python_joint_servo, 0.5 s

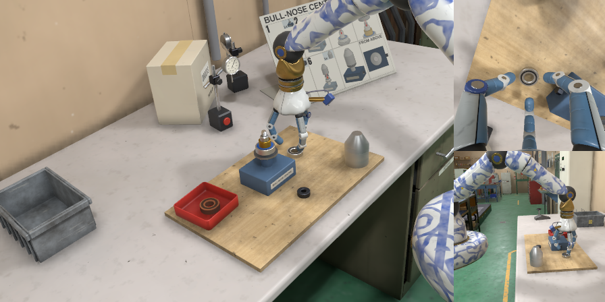R joints 39 48 20 81 -18 53 -87, 554 -241 59, 1 0 -100, 30 96 0, 54, tips 0 -35 147, 30 18 147, -30 18 146. Torso joints 476. Base. Camera 190 803 736, 40 -75 -53, -91 -40 -12
arm.servo_j([0.674, 0.844, 0.344, 1.415, -0.314, 0.931, -1.520])
arm.gripper.move(0.054)
arm.move_thumb(0.000, -0.035, 0.147)
arm.move_index(0.030, 0.018, 0.147)
arm.move_middle(-0.030, 0.018, 0.146)
torso.move(0.476)
base.move(0.000, 0.000, 0.000)

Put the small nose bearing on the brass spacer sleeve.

arm.servo_j([0.669, 0.881, 0.333, 1.423, -0.325, 0.886, -1.515])
arm.move_thumb(0.000, -0.034, 0.146)
arm.move_middle(-0.030, 0.017, 0.146)
